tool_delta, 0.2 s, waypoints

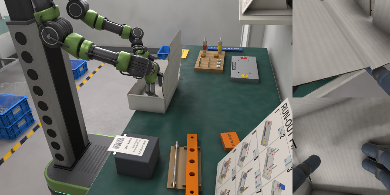R 11 586 1053, 17 93 32, -44 37 -82, 55, tips 0 -37 145, 12 35 147, -12 35 147. L 15 590 1267, 67 60 -44, -70 30 -65, 56, tips 0 38 145, 12 -36 146, -12 -35 147. Base. Camera 1417, -3 51 86, 100 7 0

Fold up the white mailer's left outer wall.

R498504507501500500513t500500500i500512501m500513501 L515499503487506518499t500499499i500499500m500500500 B500500500
